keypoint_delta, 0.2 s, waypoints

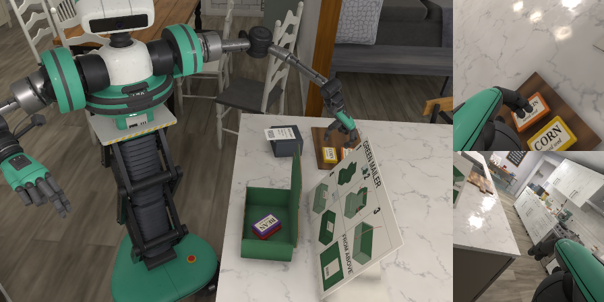R -396 630 605, 27 94 -21, 73 -34 -60, 96, tips 15 -12 123, 23 106 124, 6 106 125, -10 40 67, -21 39 60. L 422 870 1170, -22 97 5, -95 -22 22, 66, tips 15 -6 124, 24 -87 126, 6 -87 125, -10 -40 66, -22 -39 60. Base. Camera 961, 0 62 79, 100 0 0

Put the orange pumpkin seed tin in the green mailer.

R500500500t500500500i499500500m500500500r500500500l500500500 L523497506535520490540492492t500500500i500500500m500500500r500500500l501500499
